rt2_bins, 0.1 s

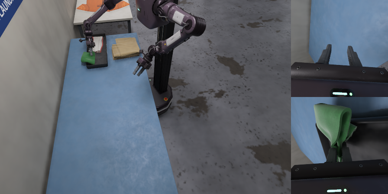R 547 -292 62, 26 66 -70, -30 -64 -71, 11. L 362 312 227, 71 3 -71, -71 -4 -71, 40. Base. Camera 749 1109 1105, -30 -52 -80, -86 50 0

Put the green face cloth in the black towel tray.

0 126 129 127 127 128 128 245 128 128 128 128 128 128 162 128 128 128
